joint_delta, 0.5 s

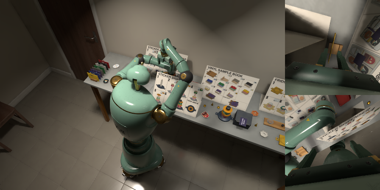R joints 145 7 -92 76 -93 128 -153, 411 10 386, 0 0 -100, 0 -100 0, 110. L joints 107 12 -99 85 126 -101 31, 516 20 83, 2 2 -100, 95 30 3, 30. Torso joints 267. Base. Camera -478 -701 1455, 41 47 -78, 69 -72 -7

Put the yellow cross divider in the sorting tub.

L451498491493440535482495 B500500500
